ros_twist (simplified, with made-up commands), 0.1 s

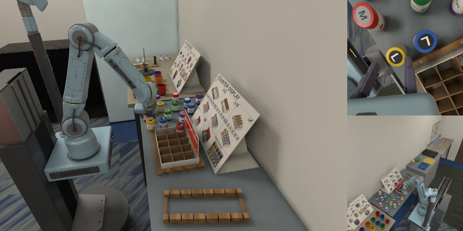R 429 19 91, 13 39 -91, 95 -30 1, 53. Base. Camera 388 -971 694, 12 84 -52, 98 -17 -4

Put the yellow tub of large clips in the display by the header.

twist: {linear: {x: 0.008, y: 0.000, z: -0.064}, angular: {x: 0.00, y: 0.00, z: 0.00}}
gripper: {position: 0.053}
cmd_vel: {linear: {x: 0.000, y: 0.000}, angular: {z: 0.00}}
